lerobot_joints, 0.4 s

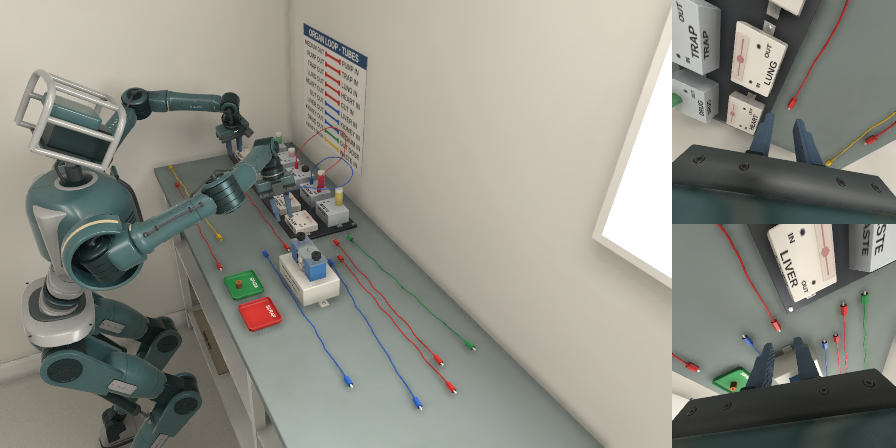R joints 113 8 -111 67 -77 94 -25, 554 -86 109, 11 -29 -95, 97 -18 16, 28. L joints 122 43 -124 74 -82 88 -56, 558 391 117, 8 29 -95, -98 -17 -14, 28. Torso joints 287. Base. Camera 62 -1352 973, 39 74 -55, 89 -46 2
{"right_j1.pos": 113.2, "right_j2.pos": 8.2, "right_j3.pos": -110.8, "right_j4.pos": 66.9, "right_j5.pos": -77.1, "right_j6.pos": 94.1, "right_j7.pos": -25.3, "right_grip.pos": 25, "left_j1.pos": 121.8, "left_j2.pos": 43.5, "left_j3.pos": -124.4, "left_j4.pos": 73.8, "left_j5.pos": -82.4, "left_j6.pos": 88.2, "left_j7.pos": -55.8, "left_grip.pos": 25, "t1.pos": 287.1, "forward.pos": 0.0, "left.pos": 0.0, "turn_left.pos": 0.0}

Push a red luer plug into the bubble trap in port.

{"right_j1.pos": 108.3, "right_j2.pos": 2.4, "right_j3.pos": -114.9, "right_j4.pos": 59.2, "right_j5.pos": -78.7, "right_j6.pos": 99.9, "right_j7.pos": -38.8, "right_grip.pos": 25, "left_j1.pos": 116.1, "left_j2.pos": 42.6, "left_j3.pos": -125.6, "left_j4.pos": 74.9, "left_j5.pos": -90.5, "left_j6.pos": 90.2, "left_j7.pos": -62.0, "left_grip.pos": 25, "t1.pos": 287.8, "forward.pos": 0.0, "left.pos": 0.0, "turn_left.pos": 0.0}
